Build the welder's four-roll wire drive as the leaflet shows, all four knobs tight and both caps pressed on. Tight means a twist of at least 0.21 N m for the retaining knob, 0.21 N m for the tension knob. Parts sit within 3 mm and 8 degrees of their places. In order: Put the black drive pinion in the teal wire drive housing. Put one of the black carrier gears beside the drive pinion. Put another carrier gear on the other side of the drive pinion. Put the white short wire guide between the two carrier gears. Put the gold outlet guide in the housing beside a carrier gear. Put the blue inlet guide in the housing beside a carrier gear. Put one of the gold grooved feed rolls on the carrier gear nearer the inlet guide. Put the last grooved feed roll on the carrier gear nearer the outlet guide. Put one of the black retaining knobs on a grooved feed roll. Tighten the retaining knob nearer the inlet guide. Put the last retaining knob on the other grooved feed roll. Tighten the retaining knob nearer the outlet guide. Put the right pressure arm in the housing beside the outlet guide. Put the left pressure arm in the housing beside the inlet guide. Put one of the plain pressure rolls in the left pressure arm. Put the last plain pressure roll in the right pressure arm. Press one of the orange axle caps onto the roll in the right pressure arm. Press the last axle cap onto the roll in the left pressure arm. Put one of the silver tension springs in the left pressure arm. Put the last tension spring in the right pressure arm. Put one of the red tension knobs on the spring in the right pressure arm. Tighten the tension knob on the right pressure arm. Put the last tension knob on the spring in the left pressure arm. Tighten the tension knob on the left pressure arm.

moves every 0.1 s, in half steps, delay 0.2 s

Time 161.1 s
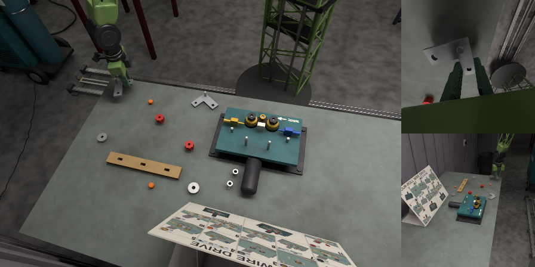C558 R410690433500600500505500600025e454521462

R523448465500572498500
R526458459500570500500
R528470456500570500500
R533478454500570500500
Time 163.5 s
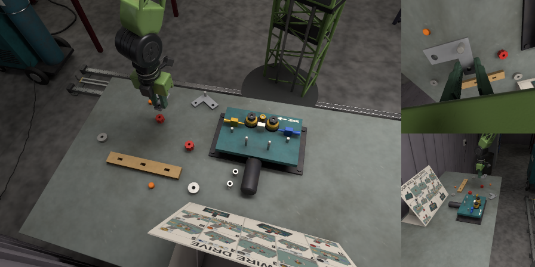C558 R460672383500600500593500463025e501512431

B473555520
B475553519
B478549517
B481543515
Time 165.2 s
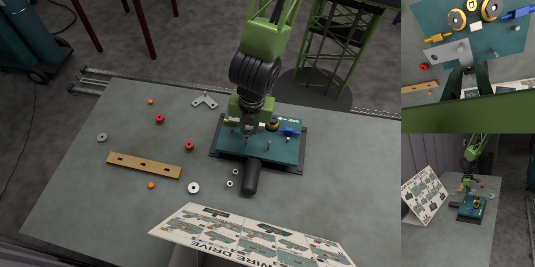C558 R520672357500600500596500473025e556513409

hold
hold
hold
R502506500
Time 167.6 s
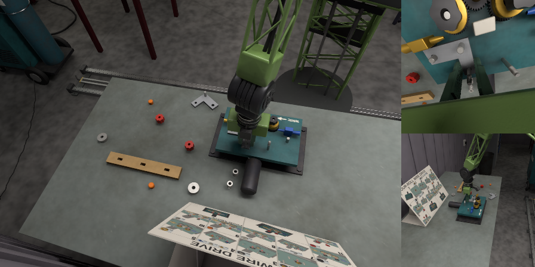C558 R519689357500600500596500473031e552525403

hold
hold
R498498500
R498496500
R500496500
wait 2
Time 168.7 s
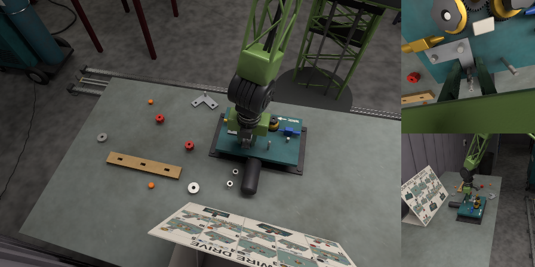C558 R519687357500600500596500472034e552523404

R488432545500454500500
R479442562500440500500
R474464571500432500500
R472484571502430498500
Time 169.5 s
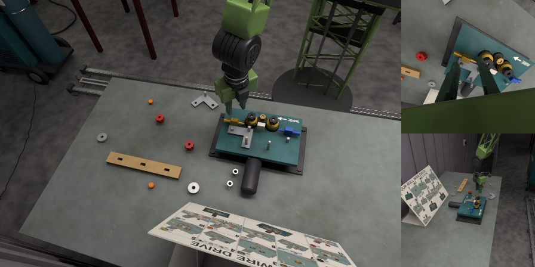C558 R510672380500600500584500554036e546508422

R463500551500430500500
R461502551500430500500
R459502549500432500500
R457502546500432500500
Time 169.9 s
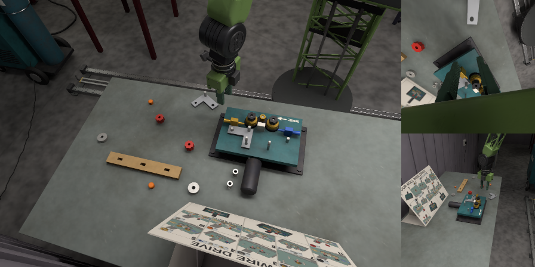C558 R502672392500600499544500590036e540506430

R453506544502430500500
R447512543502430500500
R446520543500432500500
R444532543500432500500
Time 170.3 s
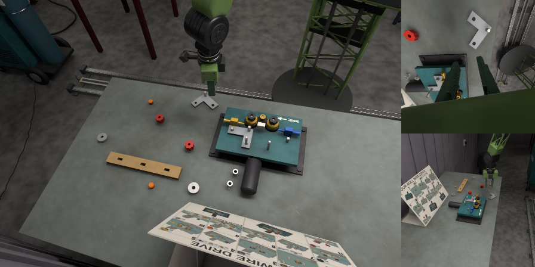C558 R491674402500600500492500600036e532508437

R444546537500434500500
R460558525500446500500
R478556513500462502500
R491540505500478502500
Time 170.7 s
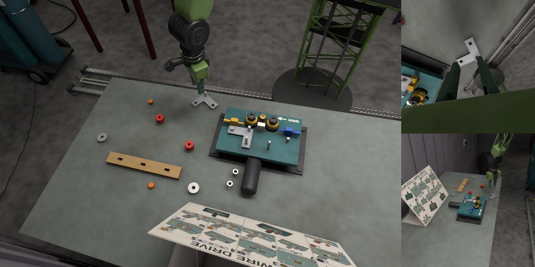C558 R480683410501600500446500584036e521517440

R496526501500488500500
R498512502
hold
hold
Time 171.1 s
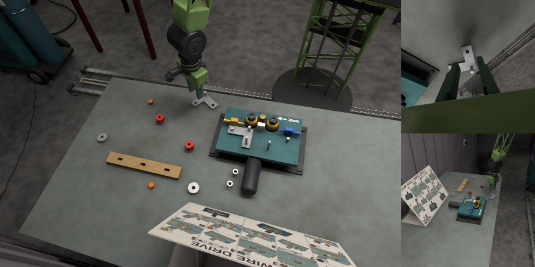C558 R478690411501600500437500577036e517522439

hold
R500514500
R500528500
R500544498
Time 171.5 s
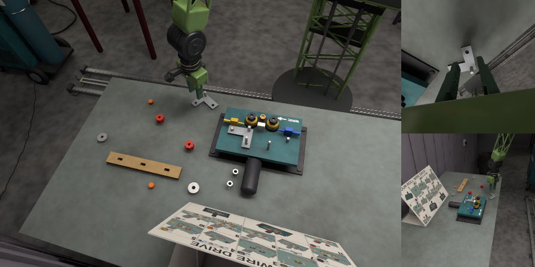C558 R478691411500600500437500578036e517523439

R500552500
R500544500
R502530500
R502514500
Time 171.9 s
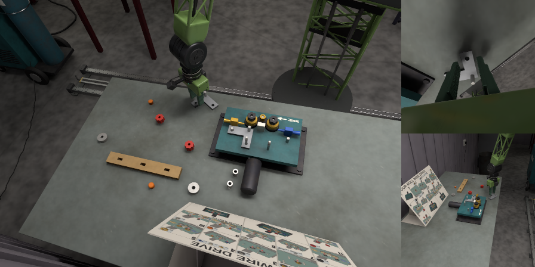C558 R478701411501600500437500578036e513531436

hold
hold
R500500500500500502477
hold
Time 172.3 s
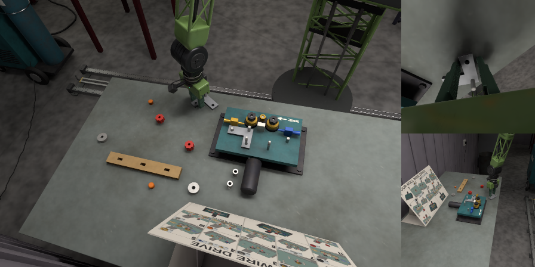C558 R479703411500600500437500578036e513532436

hold
hold
hold
hold
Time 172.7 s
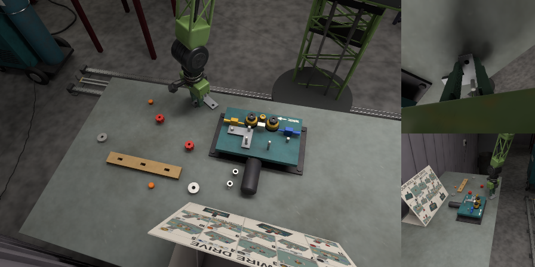C558 R479703411499600500437500578026e513532435

hold
hold
R500474500500498498500
R503446496500496500500
R509418491500490500500
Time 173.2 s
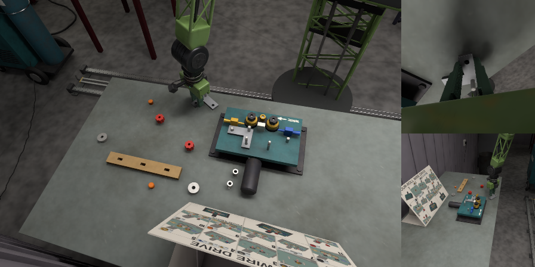C558 R478701411500600500436500577025e514530436

R519404480500486500500
R533402466500484498500
R549414450500480498500
R562442434500478500500
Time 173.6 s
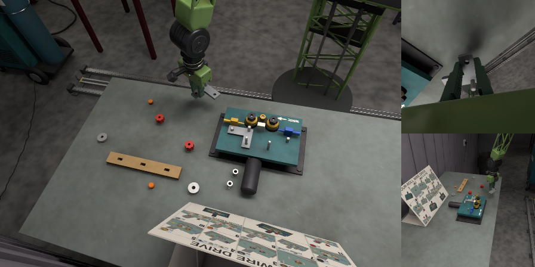C558 R483681406500600500429500571025e524515438

R571466425500476500500
R578486420500474500500
R580494418500474500500
R580498418500476498500
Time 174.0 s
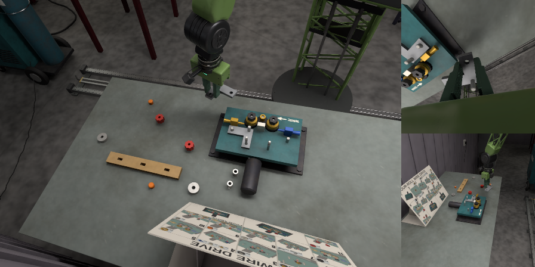C558 R498672390499600500417500556025e539508429

R578500420500476498500
R578500420500476500500
R578500418498478500500
R573500423498482500500
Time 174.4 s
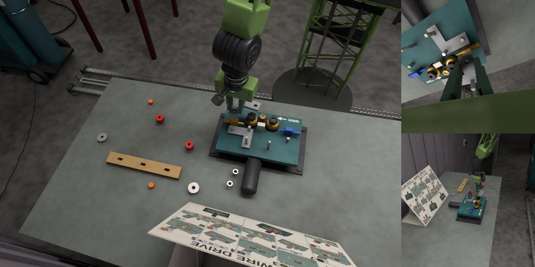C558 R516672372500600500408499540025e552508417

R566502433500486500500
R556504445500490498500
R545506456500494498500
R528508470500496500500
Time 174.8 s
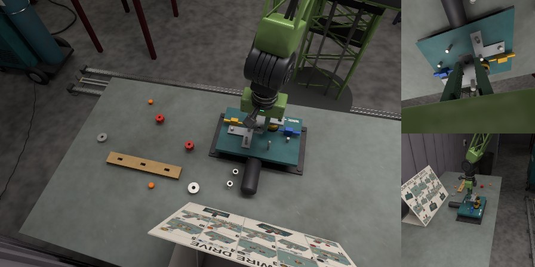C558 R531672357500600500404500529025e563510407

R517508482
R507504493
hold
hold
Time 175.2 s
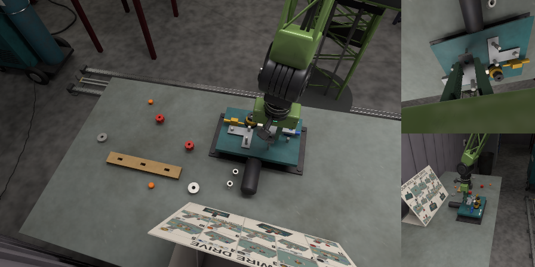C558 R535674352500600500404500527025e566512404

R500510498
R500518498
R500518498
R502512500
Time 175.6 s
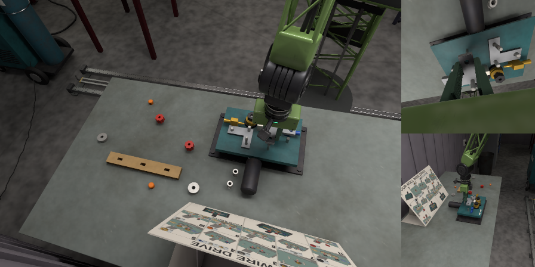C558 R535676352500600500404500527025e565514403

R502516500
R500524500
R500526500
R500520500498500498500
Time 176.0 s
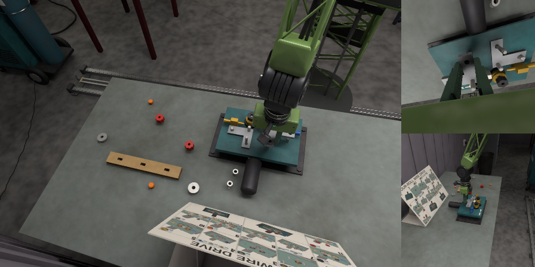C558 R536680352500600500404500527025e564516401

R500514500
R500512500500500500500
R500518500
R500524500
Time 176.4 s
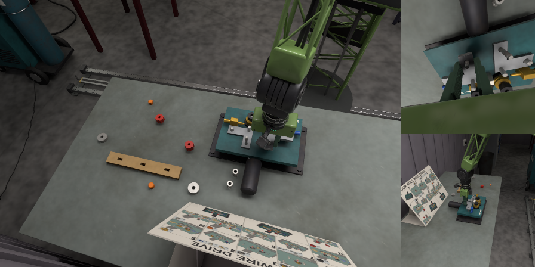C558 R536684352500600500404500527025e563519400

R500526500
R500516500
R500508500
hold
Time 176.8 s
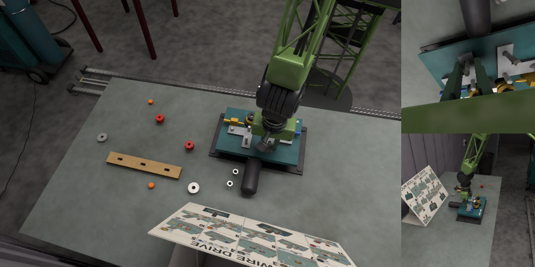C558 R536689352500600500404500527025e562523398

hold
R500502500500500500510
R500502500500500500506
hold
hold
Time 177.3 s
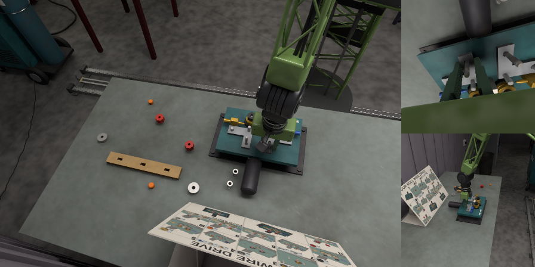C558 R536689352500600499404500527030e562523398

hold
R500498500
R500496500
R500492500
R500492500
hold
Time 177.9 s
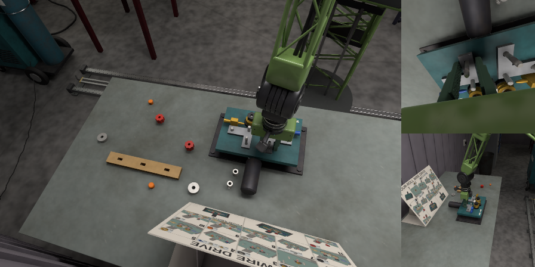C558 R536689352500600499404500527031e562522398

hold
hold
R500496500500500500517
R499490496
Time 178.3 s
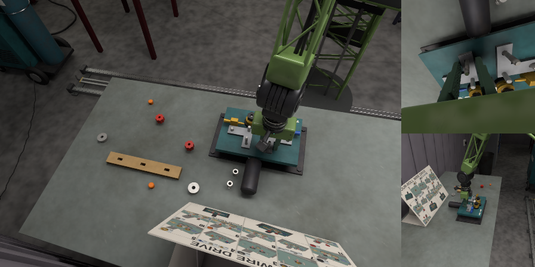C558 R536688352500600499404500527031e562522398

R491478477
R478466453
R460470428
R442480411
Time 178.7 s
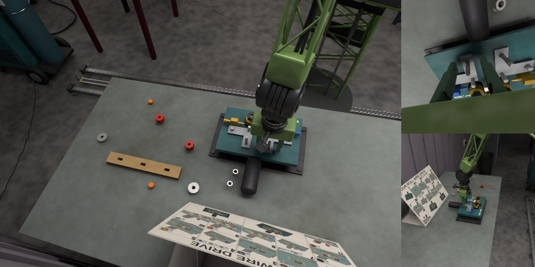C558 R533683347500600499404500527048e563521399

R426492411
R416496422500500500500
R402500436500500500500
R394504451
